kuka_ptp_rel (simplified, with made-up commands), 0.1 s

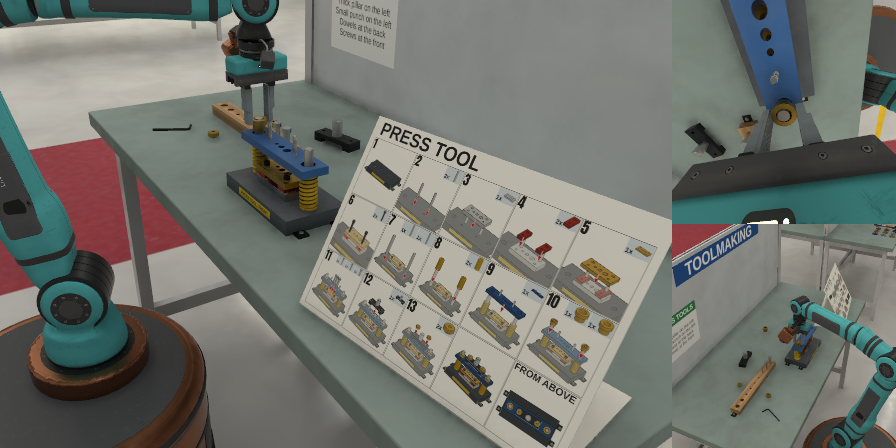R joints 47 -19 111 0 88 -114, 339 -294 1019, 0 0 -100, -92 39 0, 33. Base. Camera -568 -1053 1418, 74 47 -48, 54 -84 3

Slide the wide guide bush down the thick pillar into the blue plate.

PTP_REL {A1 0.01, A2 -0.02, A3 0.29, A4 0.00, A5 -0.26, A6 -0.01}
GRIP(22.9)
